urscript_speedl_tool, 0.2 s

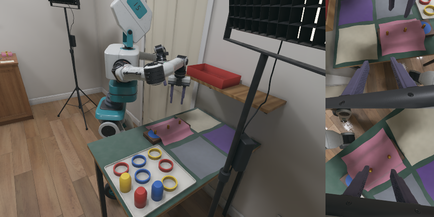R 128 519 1057, 0 100 0, 99 0 -11, 56. L 83 485 1279, 34 82 -46, -80 0 -59, 56. Base. Camera 723, 4 48 88, 100 -8 0

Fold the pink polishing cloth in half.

speedl(in_tool([-0.052, 0.017, 0.022, 0.00, 0.01, 0.69]), a=5) # right
rq_move(144) # right
speedl(in_tool([0.017, 0.034, 0.056, 0.00, 0.00, 0.00]), a=5) # left
rq_move(143) # left
set_base([0.000, 0.000, 0.00])
